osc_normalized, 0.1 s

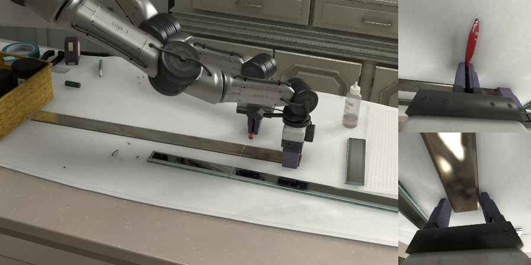R 659 -156 17, 0 0 -100, 19 98 0, 64. L 559 -41 27, 0 0 -100, 98 -19 0, 5. Camera 517 -1604 950, -6 85 -52, 100 8 2

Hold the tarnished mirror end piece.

[0.000, 0.000, 0.000, 0.000, 0.000, 0.000, 0.49, 0.000, 0.000, 0.000, 0.000, 0.000, 0.000, 1.00]
